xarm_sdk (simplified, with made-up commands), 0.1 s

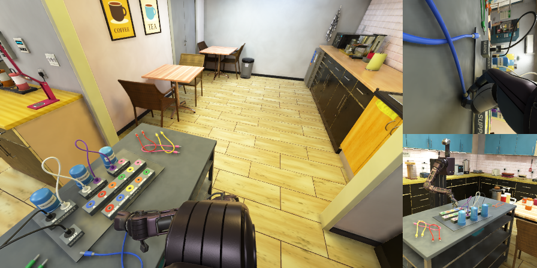R 417 -331 12, 21 -59 -78, 94 34 0, 1, tips 13 29 104, 13 50 106, 5 37 59, -8 34 53, -18 34 47. Base. Head -78 37. Camera 67 -88 684, 16 -78 -60, -98 -20 0
arm.set_servo_cartesian([416.5, -331.5, 11.7, 179.9, 38.7, 109.6])
arm.set_gripper_position(16)
arm.move_thumb(12.6, 29.2, 104.3)
arm.move_index(13.2, 50.0, 105.7)
arm.move_middle(5.4, 36.6, 58.8)
arm.move_ring(-8.2, 34.3, 52.7)
arm.move_little(-17.5, 33.6, 47.5)
base.move(0.0, 0.0, 0.0)
head.move(-78.2, 37.1)

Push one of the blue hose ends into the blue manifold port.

arm.set_servo_cartesian([416.2, -331.5, 19.4, 180.1, 38.6, 109.8])
arm.set_gripper_position(0)
arm.move_thumb(14.6, 50.0, 96.5)
arm.move_index(16.9, 28.1, 96.9)
arm.move_middle(5.4, 36.6, 55.8)
arm.move_ring(-8.2, 34.3, 51.6)
arm.move_little(-17.6, 33.4, 46.3)
base.move(0.0, -0.2, 0.0)
